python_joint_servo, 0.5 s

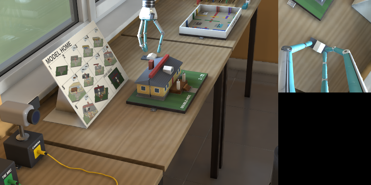R joints -10 55 29 65 66 -88 5, 292 -763 848, 16 18 -97, 75 -66 0, 38, tips 0 -58 200, 8 5 200, -8 5 199. Torso joints 499. Base. Camera 1108 1122 1750, -33 -81 -48, -92 40 -4
arm.servo_j([-0.166, 0.959, 0.500, 1.137, 1.145, -1.527, 0.083])
arm.gripper.move(0.038)
arm.move_thumb(0.000, -0.058, 0.200)
arm.move_index(0.008, 0.005, 0.200)
arm.move_middle(-0.008, 0.005, 0.199)
torso.move(0.499)
base.move(0.000, 0.000, 0.000)

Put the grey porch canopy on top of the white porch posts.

arm.servo_j([-0.141, 0.953, 0.467, 1.105, 1.137, -1.503, 0.070])
arm.gripper.move(0.037)
